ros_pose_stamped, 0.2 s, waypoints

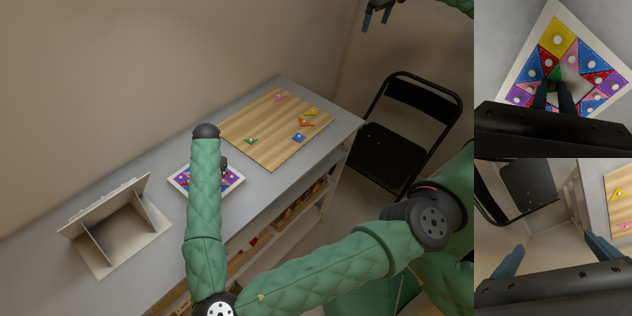R 698 -324 307, 0 0 -100, 0 100 0, 110. L 607 533 34, 0 1 -100, 84 54 0, 19. Camera 5 847 912, 54 -38 -75, -58 -81 -1
right_pose: {position: {x: 0.6981, y: -0.3235, z: 0.3069}, orientation: {x: 0.000, y: -1.000, z: 0.001, w: 0.001}}
right_gripper: {position: 0.1100}
left_pose: {position: {x: 0.6072, y: 0.5333, z: 0.0343}, orientation: {x: -0.478, y: -0.879, z: -0.002, w: 0.003}}
left_gripper: {position: 0.0187}

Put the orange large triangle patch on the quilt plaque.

right_pose: {position: {x: 0.6980, y: -0.3237, z: 0.3070}, orientation: {x: 0.000, y: -1.000, z: 0.001, w: 0.000}}
left_pose: {position: {x: 0.6068, y: 0.5340, z: 0.0443}, orientation: {x: -0.478, y: -0.879, z: -0.002, w: 0.003}}
left_gripper: {position: 0.0257}
